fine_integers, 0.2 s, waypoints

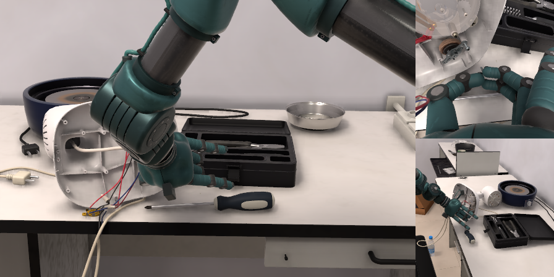R 531 447 50, 76 -18 -62, -1 -97 26, 0, tips 0 -10 128, 35 91 139, 12 5 130, -12 3 129, -35 89 139. Camera -571 403 510, 94 -1 -33, 0 -100 2
53130,44715,4977,26253,1467,12206,0,0,-1020,12807,3454,9099,13861,1151,482,13041,-1151,258,12942,-3455,8888,13904

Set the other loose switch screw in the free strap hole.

52249,45654,4849,26928,1209,11987,0,0,-863,12671,3454,9606,13456,1152,276,12931,-1151,202,12917,-3455,9064,13821
